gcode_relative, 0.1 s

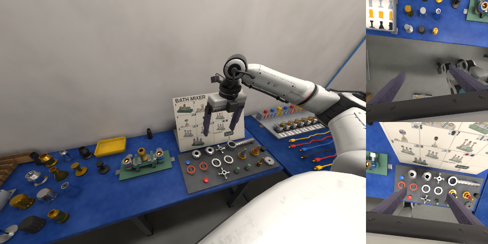R 398 -369 209, -1 0 -100, -24 -97 0, 116. L 320 360 312, 0 0 -100, 0 -100 0, 128. Base. Head -30 40. Camera 144 -42 577, 66 -38 -64, -50 -87 0

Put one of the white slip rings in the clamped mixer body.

T1 G91 G1 X0.8 Y-0.4 Z-6.2 A-0.2 B-0.2 C0.0 S87.0
